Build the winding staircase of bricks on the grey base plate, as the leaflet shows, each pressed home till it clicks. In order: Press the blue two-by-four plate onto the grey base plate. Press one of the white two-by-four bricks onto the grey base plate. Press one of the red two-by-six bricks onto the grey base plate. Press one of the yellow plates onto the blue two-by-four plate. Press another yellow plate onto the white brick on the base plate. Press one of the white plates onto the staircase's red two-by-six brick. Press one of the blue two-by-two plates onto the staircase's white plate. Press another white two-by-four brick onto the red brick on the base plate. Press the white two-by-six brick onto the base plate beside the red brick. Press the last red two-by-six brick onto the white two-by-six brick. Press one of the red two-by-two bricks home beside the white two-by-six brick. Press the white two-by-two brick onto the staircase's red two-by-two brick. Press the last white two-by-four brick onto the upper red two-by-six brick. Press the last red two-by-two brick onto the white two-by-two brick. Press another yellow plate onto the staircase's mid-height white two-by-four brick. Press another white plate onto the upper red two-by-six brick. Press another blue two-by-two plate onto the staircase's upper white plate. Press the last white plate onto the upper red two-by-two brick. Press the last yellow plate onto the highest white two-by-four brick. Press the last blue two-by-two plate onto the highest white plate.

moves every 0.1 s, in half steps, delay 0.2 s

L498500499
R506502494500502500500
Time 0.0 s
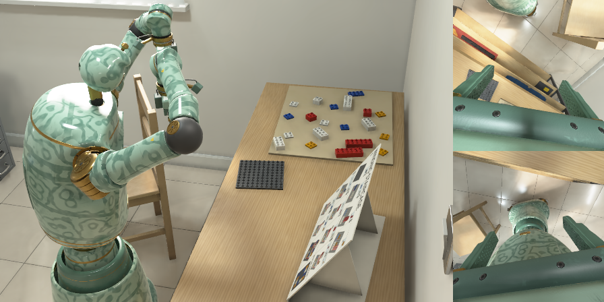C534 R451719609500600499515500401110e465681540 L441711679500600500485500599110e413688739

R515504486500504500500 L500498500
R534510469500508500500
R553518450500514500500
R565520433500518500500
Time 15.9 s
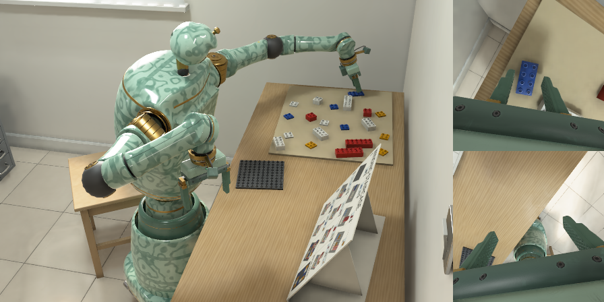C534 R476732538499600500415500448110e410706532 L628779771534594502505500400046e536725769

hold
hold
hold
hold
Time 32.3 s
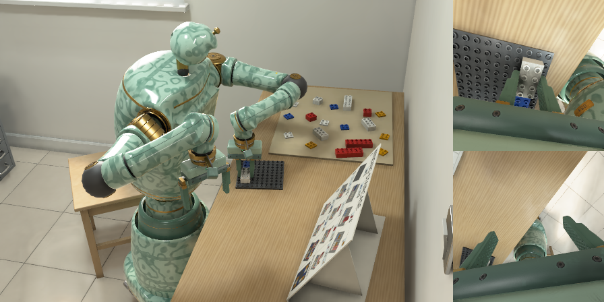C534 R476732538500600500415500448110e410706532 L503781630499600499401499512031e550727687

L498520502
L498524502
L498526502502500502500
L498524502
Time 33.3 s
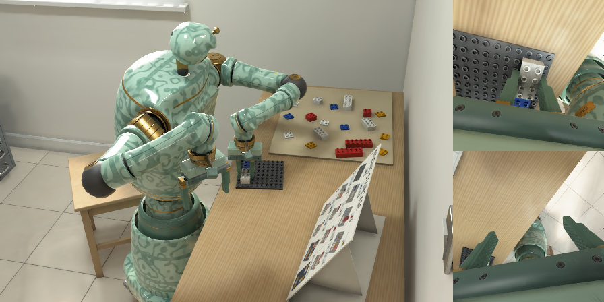C534 R476732538500600500415500448110e410706532 L503782630499600499401499512031e550728687

L498490502
hold
hold
hold
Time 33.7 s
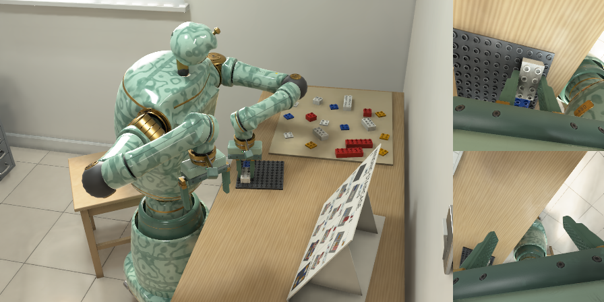C534 R476732538500600500415500448110e410706532 L502781630499600499401499511031e550727687

hold
L500500502
L500502502
L500504500
L500504500
L500506500
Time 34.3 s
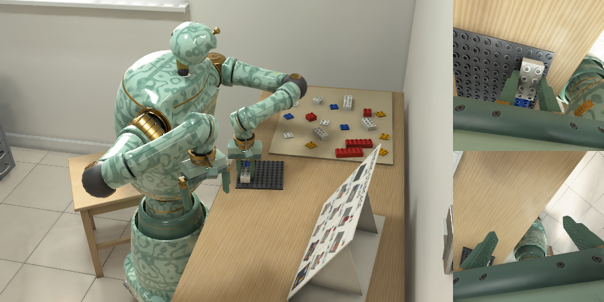C534 R476732538500600500415500448110e410706532 L503782630499600499401499511031e550727687

L500508502
L500512500
L500518500e500520502
L500522500
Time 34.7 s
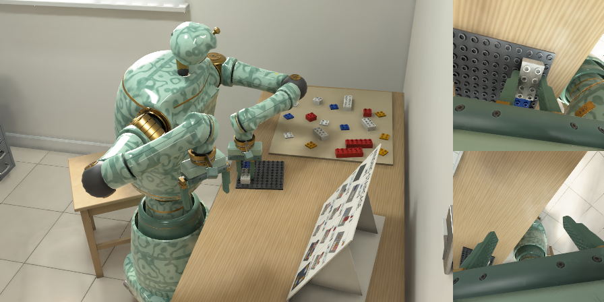C534 R476731538500600500415500448110e410706532 L503782630499600499401499511031e550728687

L500524502
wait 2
L500510502
L500500502500500500510
hold
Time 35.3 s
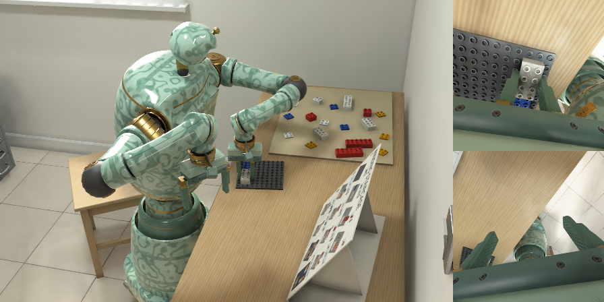C534 R476732538500600500415500448110e410706532 L503783630499600499401499511031e550729687

L498500502
L498498500
L500494500
L500484500
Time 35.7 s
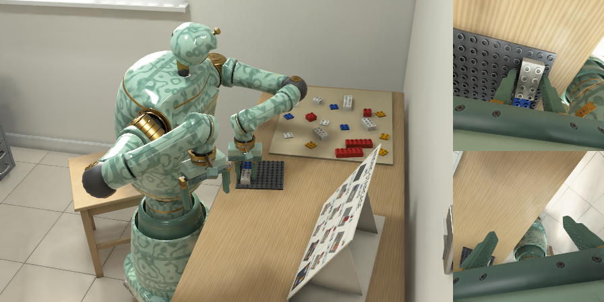C534 R476732538500600500415500448110e410706532 L502783630499600499401499511041e550729687

L504470502
L526462509500496500500
L549462517500490500505
L565472521500480500500
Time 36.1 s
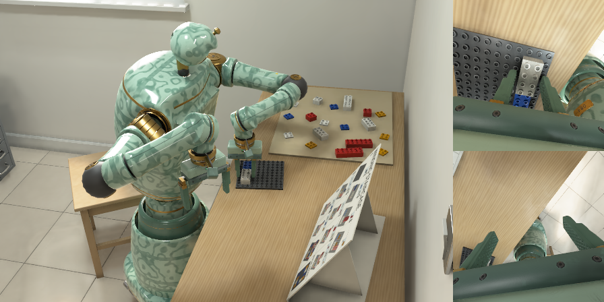C534 R476732538500600500415500448110e410706532 L503779630499600499401499511041e551726689

L571484522500470500500
L569492522502464500500
L563496521502462500500
L561498519500462500500
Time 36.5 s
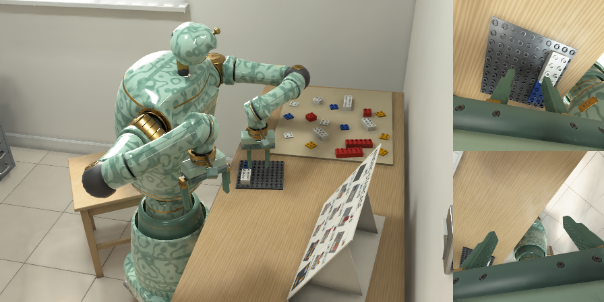C534 R476732538500600500415500448110e410706532 L518774635499600499400499494046e554723700

L561498519500462498500
L561498521500462498500
L561498519500462500500
L561500519500462500500
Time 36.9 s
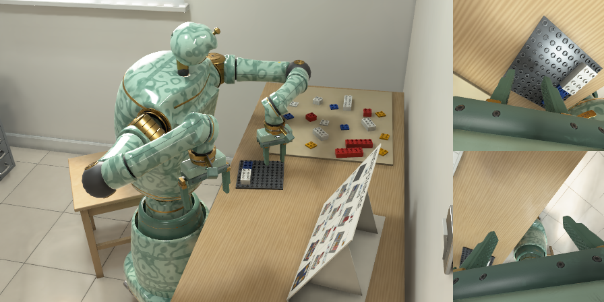C534 R476732538500600500415500448110e410706532 L531773639499600499406499466046e556723709

L561500519502462500500
L561500521502464498500
L561500521500464498500
L559498519500462498500
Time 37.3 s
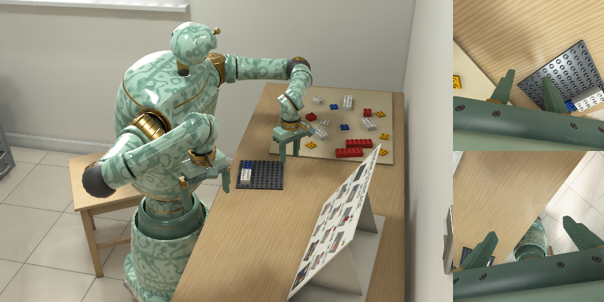C534 R476732538500600500415500448110e410706532 L545774643499600500419499441046e556723716

L561498519500462500500
L561498519500464500500e499508516
L561500519500464498500
L561500519500462498500
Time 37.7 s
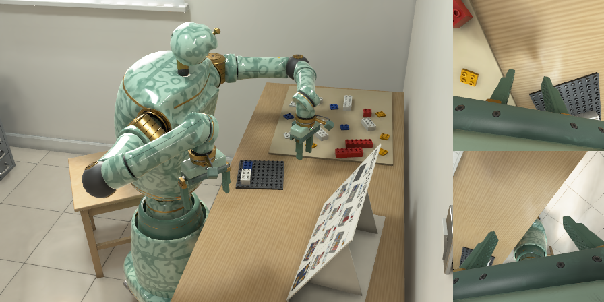C534 R476732538500600500415500448110e410706532 L558773647499600500439499421046e556724721

L561498519500462498500
L561498519500464500500
L561498519500464498500
L561500519500462498500
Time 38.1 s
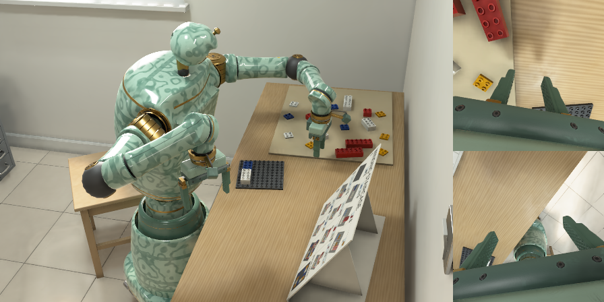C534 R476732538500600500415500448110e410706532 L573774651499600500465499406046e556725722

L563500519500462498500
L571502522500466498500
L575504524500472498500
L563506521500484500500
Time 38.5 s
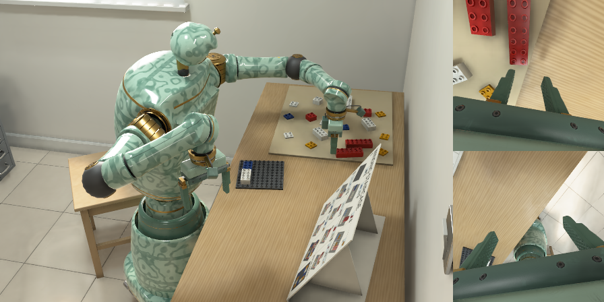C534 R476732538500600500415500448110e410706532 L587774655500600500492500400046e556724722

L541508514500494500500
L520504507
hold
L500498500500500498500
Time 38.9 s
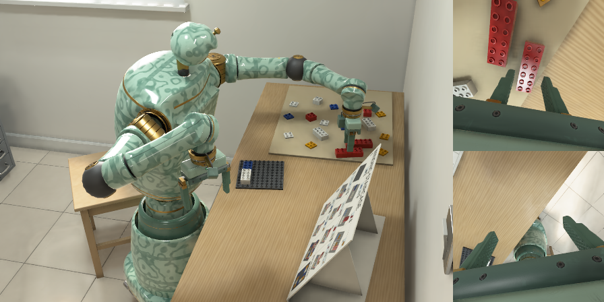C534 R476732538499600500415500448110e410706532 L597776658499600500500500400046e556724719

hold
L500500500
L498504500
L498510500
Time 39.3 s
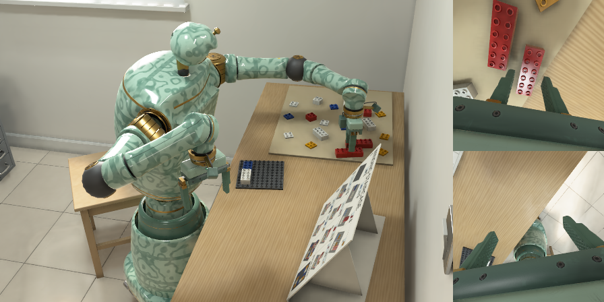C534 R476732538500600500415500448110e410706532 L597776658500600500500500400046e556724719

L498518500
L498524500
L498522500
L500514500
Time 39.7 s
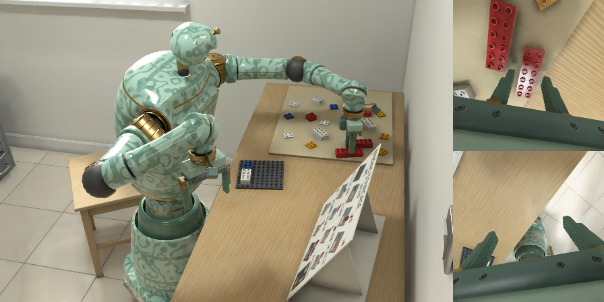C534 R476732538499600500415500448110e410706532 L597779658500600500500500400046e556726719

hold
hold
hold
L498500502500500500474
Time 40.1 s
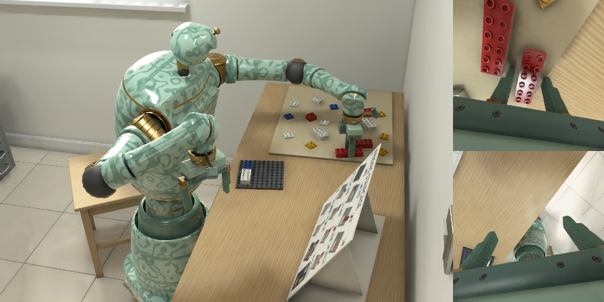C534 R476732538500600500415500448110e410706532 L597781658500600500500500400046e556727719

hold
hold
hold
L496490500
L492476498
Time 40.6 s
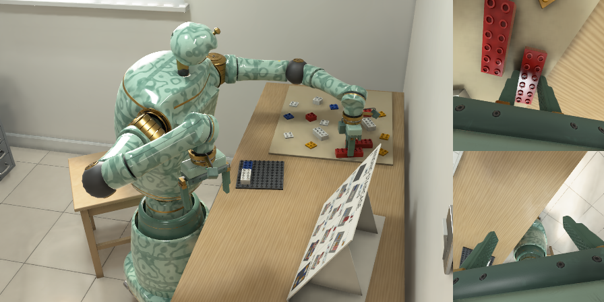C534 R476732538499600500415500448110e410706532 L597781658500600500500500400031e556728719

L473464489
L441462475
L416468464500502500500
L404480457500506500500
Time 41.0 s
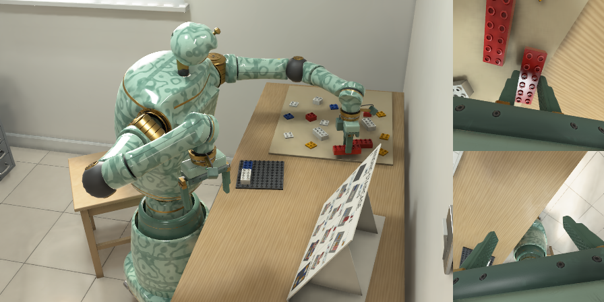C534 R476732538499600500415500448110e410706532 L591775656500600500500500400031e556725720

L398490455500506502500
L396496457500506502500
L398498457500506502500e500518470
L398500455500506502500
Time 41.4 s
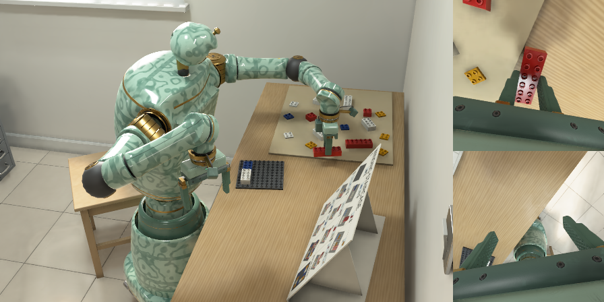C534 R476732538499600500415500448110e410706532 L567772646501600500496500400031e556725719

L396502455
L396500455500504502500
L398500455500506502500
L398500455500506502500
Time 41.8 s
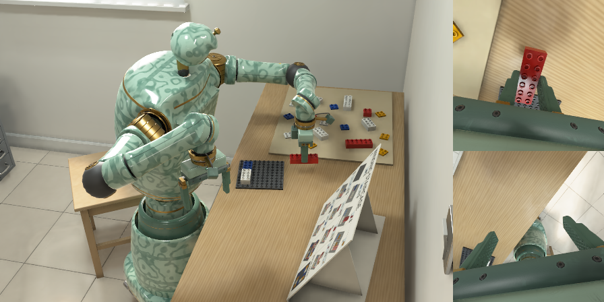C534 R476732538499600500415500448110e410706532 L548772637500600500493500400031e556729710

L400502457500506500500
L402504457
L418506464500504502500
L443510477
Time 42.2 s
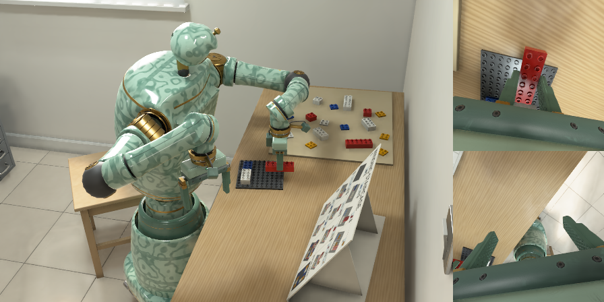C534 R476732538499600500415500448110e410706532 L524773627500600500489500401031e553731695

L469508488
L488504495
hold
hold
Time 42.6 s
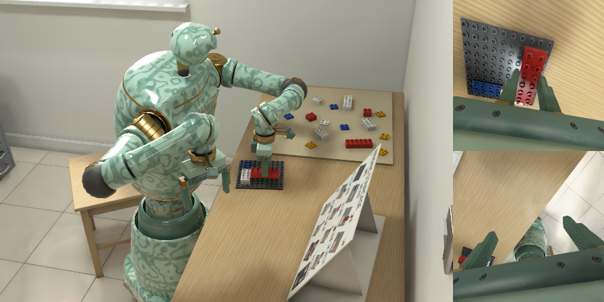C534 R476732538499600500415500448110e410706532 L518774624499600500488500401031e550732690

hold
L500502500498500500500
L500506500
L500516502
L498522502
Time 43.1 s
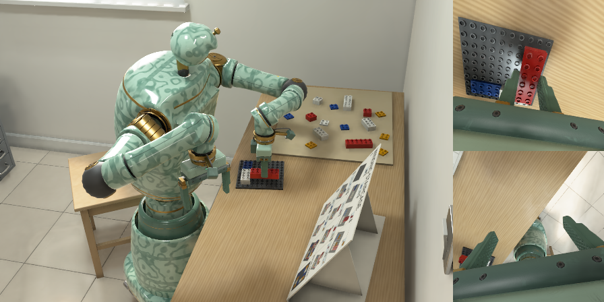C534 R476732538500600500415500448110e410706532 L519775624499600499488499401031e550733690

L498520502
L498514500
L498510500
L498506500e500494502
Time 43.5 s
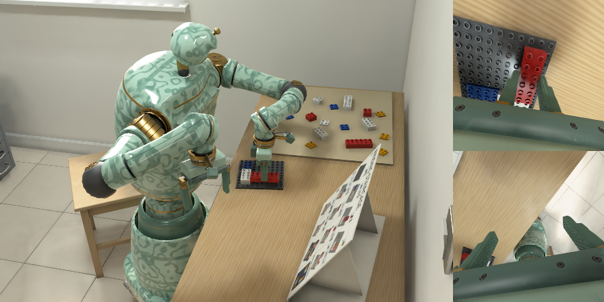C534 R476732538500600500415500448110e410706532 L518780624499600499488499401031e550736690

L498504502
L500506502
L500510500
L500514500
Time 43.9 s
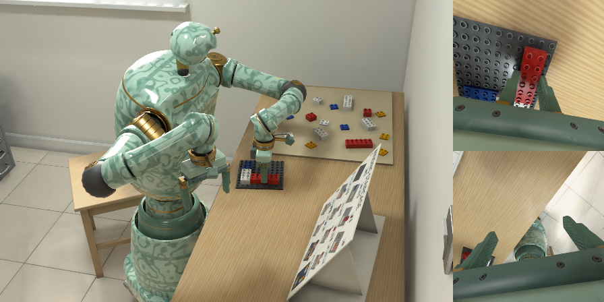C534 R476732538500600500415500448110e410706532 L518781624499600499488499401031e550735691

L500518500
L500520500
L500520500
hold
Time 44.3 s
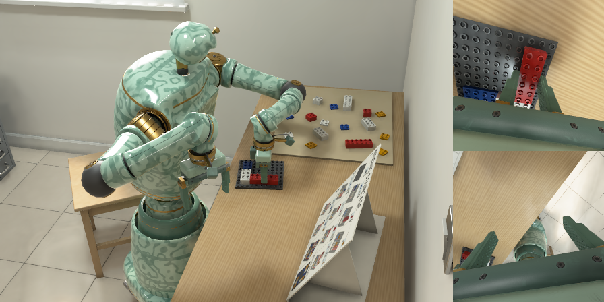C534 R476732538500600500415500448110e410706532 L518781624499600499488499401032e550736691

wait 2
L500508500
L500500500500500500510
L500498500
hold
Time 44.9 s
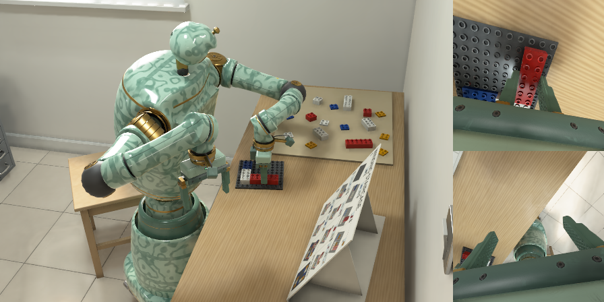C534 R476732538499600500415500448110e410706532 L518782624499600499488499401034e550736691

hold
hold
L500490502
L498480502
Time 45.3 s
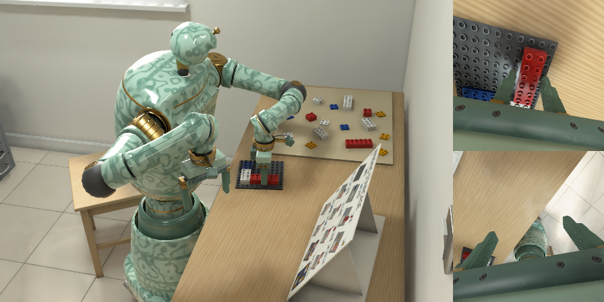C534 R476732538500600500415500448110e410706532 L518781624499600499488499401041e550736691

L498476502
L498478500
L500486500
hold
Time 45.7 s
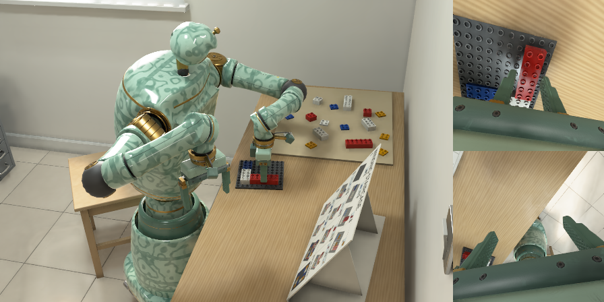C534 R476732538500600500415500448110e410706532 L518777624499600499488499401041e550733690

hold
L500500502500500500460
hold
hold
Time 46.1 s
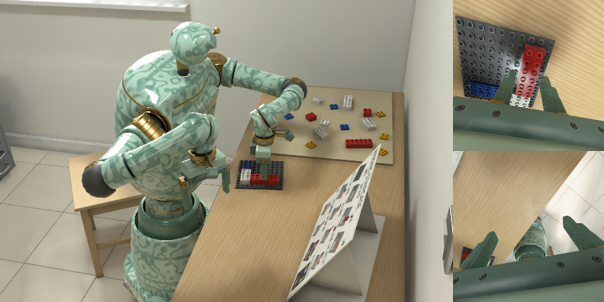C534 R476732538500600500415500448110e410706532 L518777624499600499488499401037e550733690

hold
L498500500
L498504500
L500510500
L500514500
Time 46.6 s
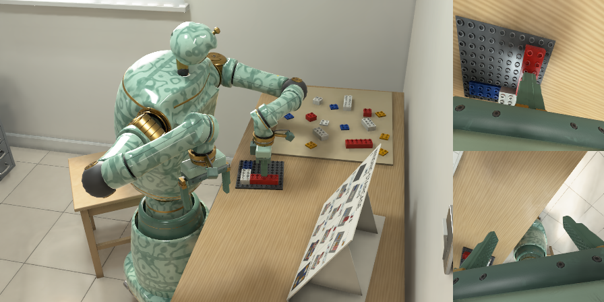C534 R476732538500600500415500448110e410706532 L518777624499600499488499401000e550733690

L500514500
L500520500
L500528500
L500532500
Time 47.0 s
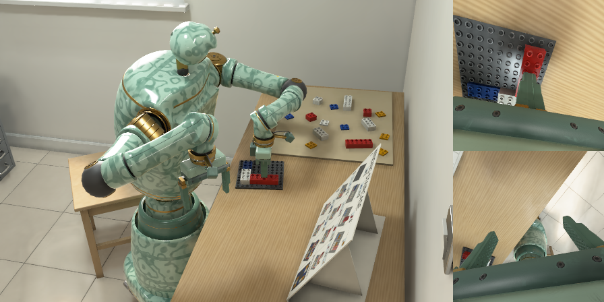C534 R476731538500600500415500448110e410706532 L518778624499600499488499401000e550733690

L500536500
hold
hold
L500510502
L500492502
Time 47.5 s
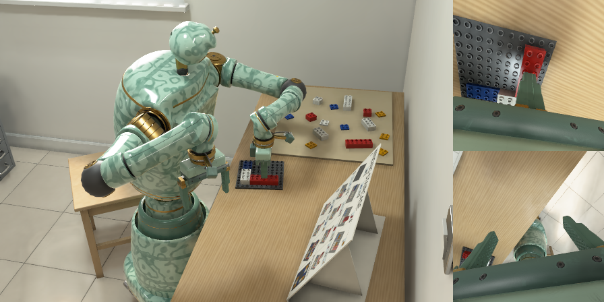C534 R476732538500600500415500448110e410706532 L518779624499600499488499401000e550734690

L504480506
L511474515
L528480535500508500500
L545486552500520500540
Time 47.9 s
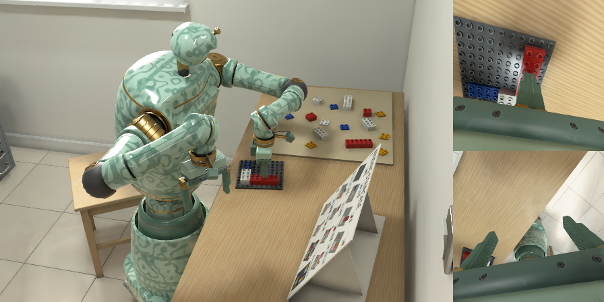C534 R476732537499600500415500448110e410706532 L519776625499600499488499401000e551732692

L555492563500528500540
L557494565500532500532
L557496565502534498500
L557498565502534498500
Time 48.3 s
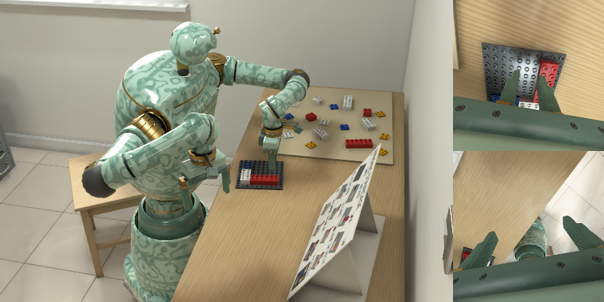C534 R476732538500600500415500448110e410706532 L531774638499600499470498405047e555728707

L557498565500534500500
L557500565502534500500e498490576
L557500563502534500500
L557500563502534500500
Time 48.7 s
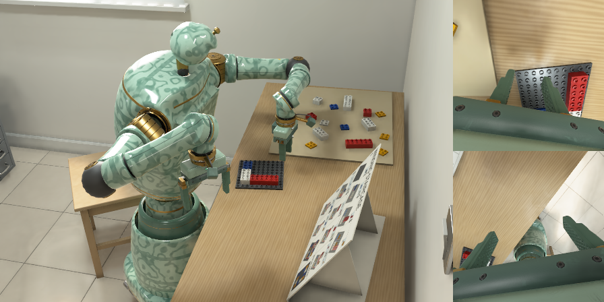C534 R476732538500600500415500448110e410706532 L541773650499600499449499414047e556724724

L557500565500536500500
L555500565500534500500
L557502565500532500500
L555506561502526500500
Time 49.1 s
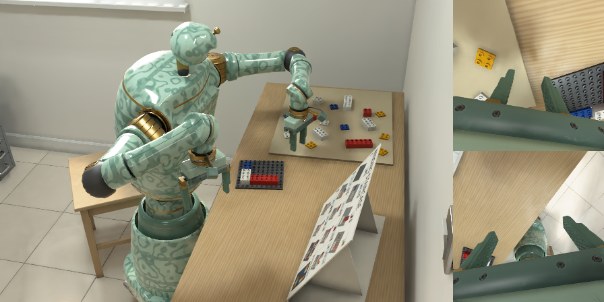C534 R476732538500600500415500448110e410706532 L554774663500600499429499430047e553721739

L544508546502516498500
L526508531
L511504515
L502500504500500500500
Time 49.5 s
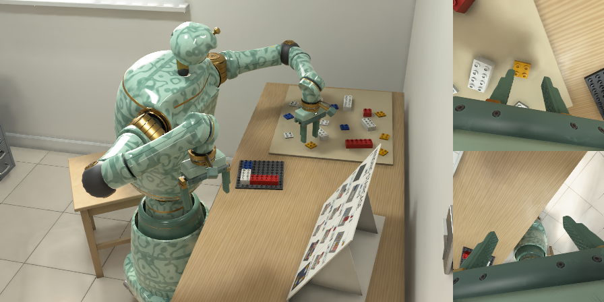C534 R476732538500600500415500448110e410706532 L565775675500600500419500442047e550720747

hold
hold
L500506500
L500514500
L500526500
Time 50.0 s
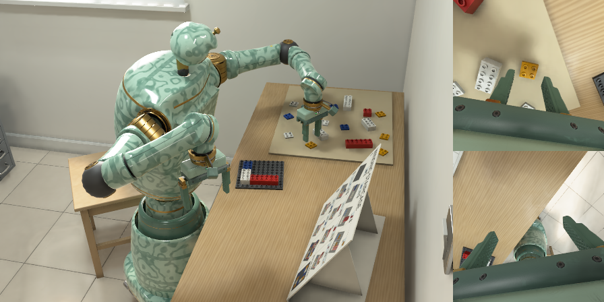C534 R476732538500600500415500448110e410706532 L566776676500600500419500442047e550721748

L498534500
L498530500
L500518502
L500508502
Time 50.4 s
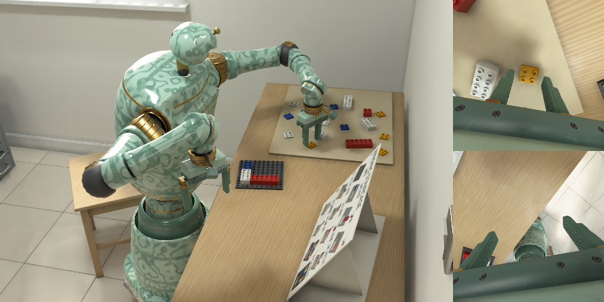C534 R476732538499600500415500448110e410706532 L565781676500600500419500442047e550723747

hold
hold
hold
L498500500500500500474
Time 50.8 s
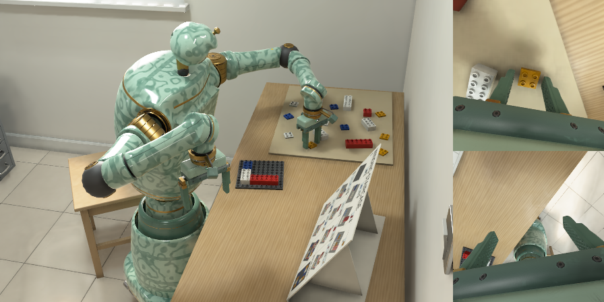C534 R476732538500600500415500448110e410706532 L566783676500600500419500442047e550724747

hold
hold
L500498500
L498490500
L492476498
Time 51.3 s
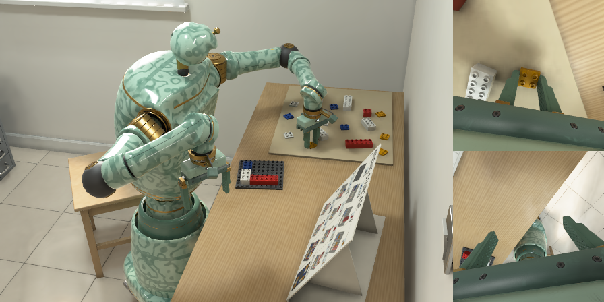C534 R476732538500600500415500448110e410706532 L565783676500600500419500442031e550724747

L475466487500506500500
L445464469500514500500
L422470456500522500500
L412480451500530500500
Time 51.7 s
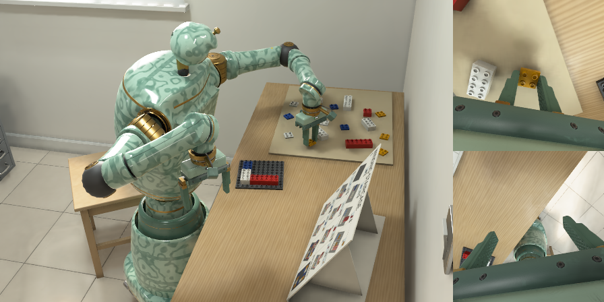C534 R476732538499600500415500448110e410706532 L560777673500600500416500446031e551721745

L410490451498536502500
L410496451498538502500
L410500451500538502500
L408500451500536502500
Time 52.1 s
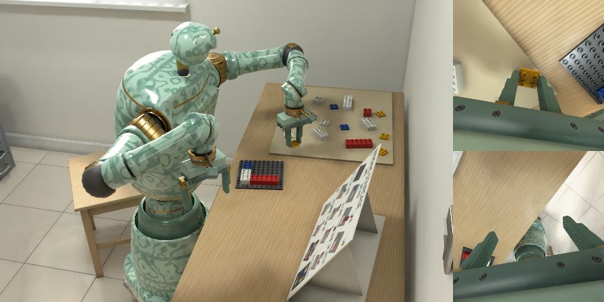C534 R476732538499600500415499448110e410706532 L541775662500600499405500468031e554721735

L408500451498536502500
L410500449498536500500
L410502449500534500500
L410504451500532502500
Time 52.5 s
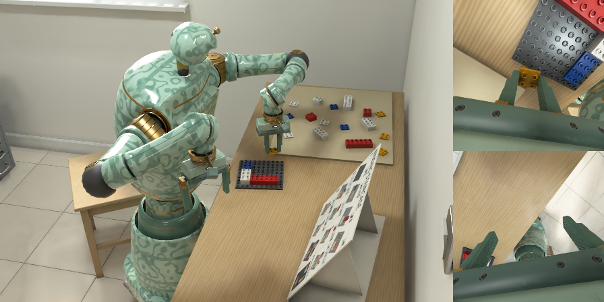C534 R476732538499600500415499448110e410706532 L521775652500600499400500495031e556721717

L426506458498524502500
L449508471498512502500
L471508484
L486504493
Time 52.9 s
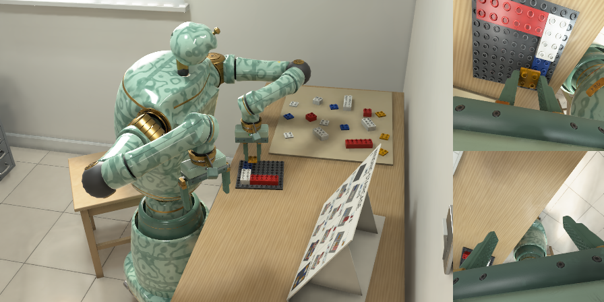C534 R476732537499600500415500448110e410706532 L507776644500600499401500512031e554722699

hold
hold
hold
L500504500
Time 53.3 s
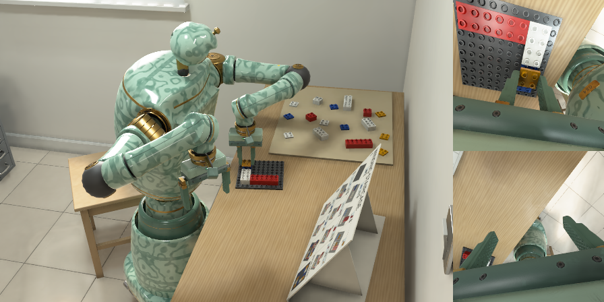C534 R476732538500600500415500448110e410706532 L504776642499600499401499512031e554723697

L500508500
L500514500
L500518500
L498514500
L498506500
